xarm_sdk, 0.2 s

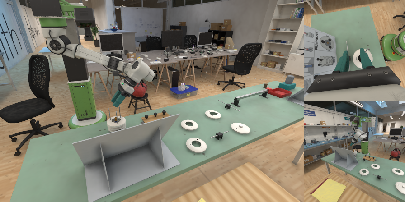R 745 295 232, 5 -65 -76, -98 -16 7, 35. Base. Camera 1507 280 616, -86 25 -45, 28 96 0
arm.set_servo_cartesian([745.4, 294.8, 231.9, 174.7, -40.2, -77.4])
arm.set_gripper_position(321)
base.move(0.0, 0.0, 0.0)

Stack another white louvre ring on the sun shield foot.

arm.set_servo_cartesian([745.4, 294.7, 231.6, 174.7, -40.1, -77.4])
base.move(0.0, 2.2, 0.0)
